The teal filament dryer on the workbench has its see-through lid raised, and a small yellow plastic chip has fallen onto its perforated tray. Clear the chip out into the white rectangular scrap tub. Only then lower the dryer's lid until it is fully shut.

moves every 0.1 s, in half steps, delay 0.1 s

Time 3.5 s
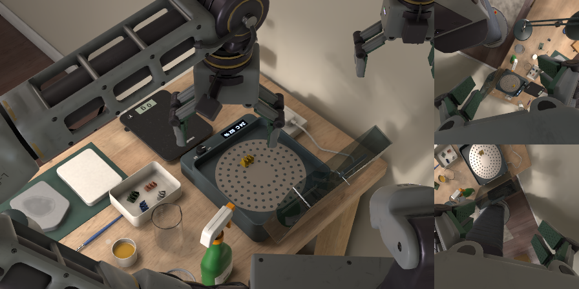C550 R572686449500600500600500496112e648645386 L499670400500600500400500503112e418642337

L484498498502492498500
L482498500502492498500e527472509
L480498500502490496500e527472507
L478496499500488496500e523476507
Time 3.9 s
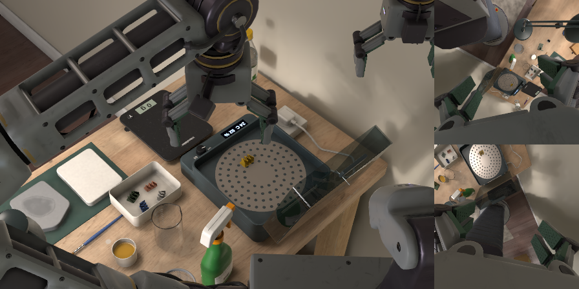C550 R572686449500600500600500496112e648645386 L497670400501600502400501498112e417643335

L476496499500488496500e521478509
L474496499503486494500e519478506
L472496501503484494500e518478504
L470496500503484494500e518478504
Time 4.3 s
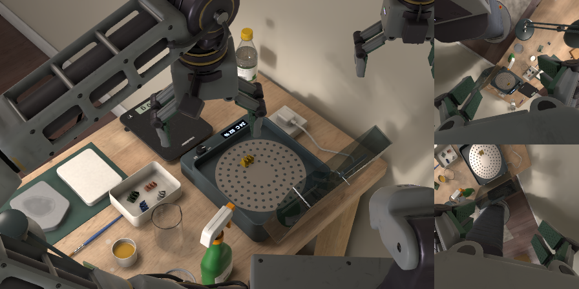C550 R572686449500600500600500496112e648645386 L493669401505600503401505489112e415646332

L468498500503484494500e518482504
L466496500503484494500e516482504
L464498500503482492500e514482502
L464498498501482492500e514482500
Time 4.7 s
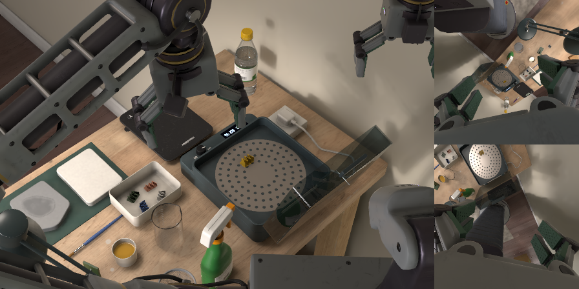C550 R572686449500600500600500496112e648645386 L487668402509599506403510477112e412650329

L464500498501480492500e514482502
L462500498501480492500e512484501
L460500499501480490500e510484499
L460502499501480490500e508486497
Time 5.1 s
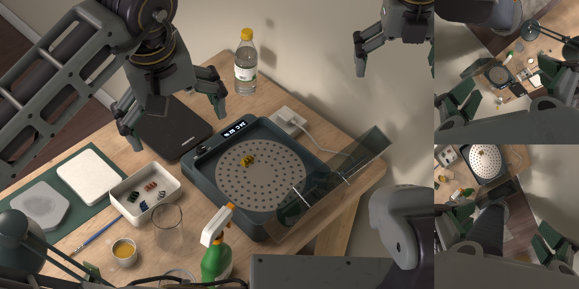C550 R572685449500600500600500496112e648645386 L481668403514599508408516464112e408655326

L460504497501478490500e508486499
L462506498499478488500e508486499
L460508497499478488500e508488497
L460508497499478488500e508488499
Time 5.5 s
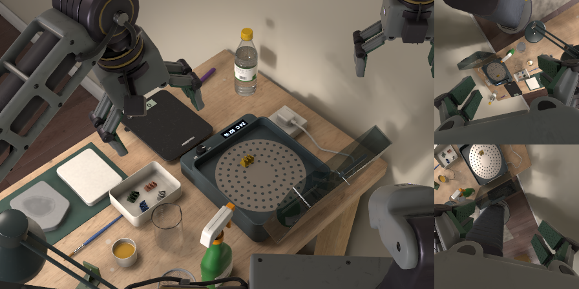C550 R572685449500600500600500496112e648645386 L474669404521597511416524451112e404663323

L460510497497480488500e506488499
L462512498497480488500e506486499
L462516496495478487500e507486495
L464518496495480487500e507486495
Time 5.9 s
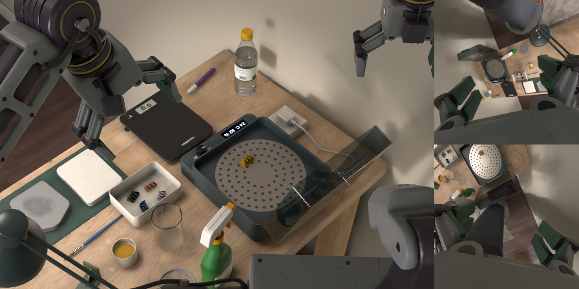C550 R572685449500600500600500496112e648645386 L467670405529595513427531439112e401671321

L468518498495480487500e506484497
L472520499495480487500e506484501
L474522499493482487500e503488508
L476524501493484487500e498494518
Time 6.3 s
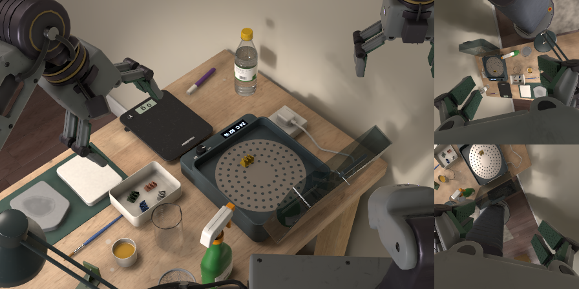C550 R572685449500600500600500496112e648645386 L462674407536592515440535428112e399676318

L479526504493484487500e492504529
L485526504491486489500e489508545
L489530505491486491500e483524560
L493530505491486491500e479536572
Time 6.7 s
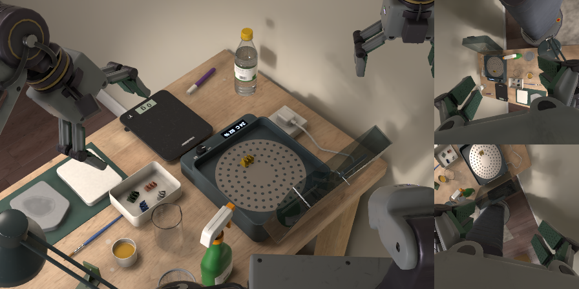C550 R572685449500600500600500496112e648645386 L459678409544589514453536420112e398681317

L497528506489488491500e478542580
L501528508489490491500e479544592
L505530509489490493500e478552600
L509526509489492493500e480552604
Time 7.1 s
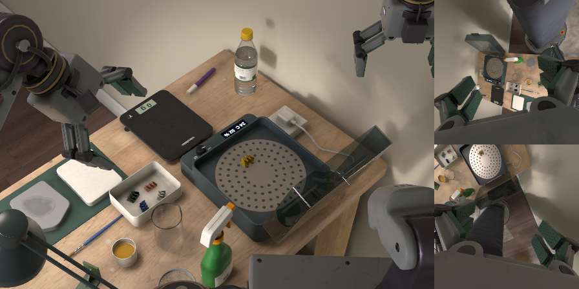C550 R572686449500600500600500496112e648645386 L459682412550586512464533413112e396686320

L511526511489492495500e483548607
L514524514489492495500e487544607
L518522514489492495500e489544607
L521520513491494495500e491540606
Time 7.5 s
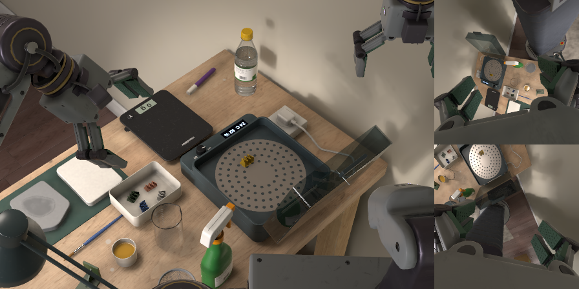C550 R572686449500600500600500496112e648645386 L463686416554584509472527408112e395692328

L523518511490494497500
L523518511490494499500
L525520511488494501500
L527520509488494501500e508524602
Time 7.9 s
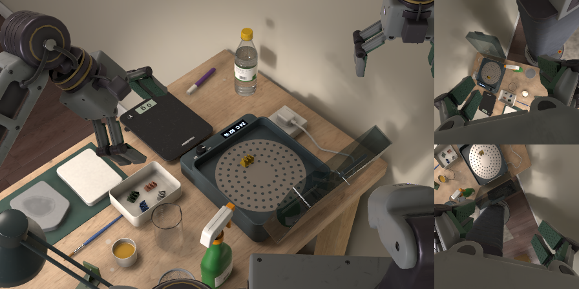C550 R572685449500600500600500496112e648645386 L469690420555583504477520405112e394696337

Re505512511 L525518509490494501500e509516596
L527516507492494503500e513512594
L529516508489494505500e517506597
L529514508489494507500e517494593
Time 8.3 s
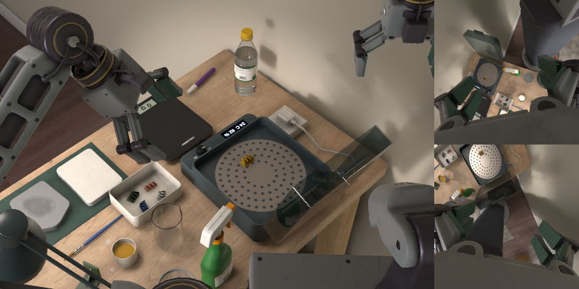C550 R572686449500600500600500496112e648645386 L476693422554584500482512402112e394698346

L527514507491494507500e518486583
L528514505493494507500
L526514503493492509500
L526514503493492509500e523476575
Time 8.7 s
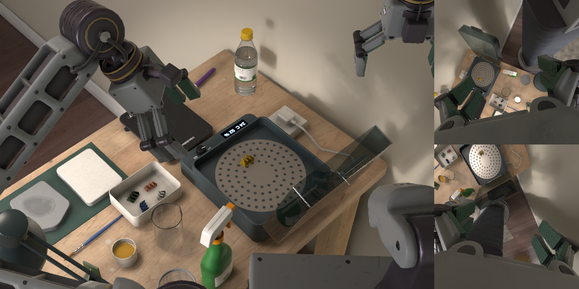C550 R572686449500600500600500496112e648645386 L483696425549587496486503401112e396697355

L524514503495492509500e526470572
L522512503495492511500e526468570
L520512502495492511500e526470568
L518512502495492511500e527468564
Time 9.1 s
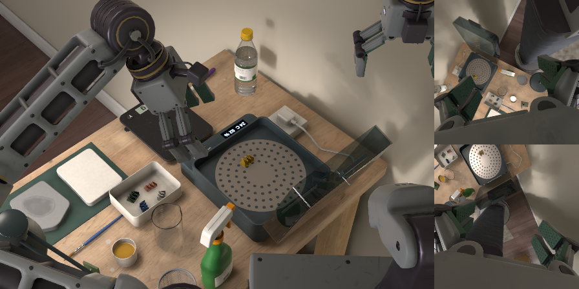C550 R572685449500600500600500496112e648645386 L490698426541591494492497400112e398693362

L516512500497492512500e529462560
L514510502497492512500e529462558
L512510501497490512500e530464556
L510512501499490512500e530462552
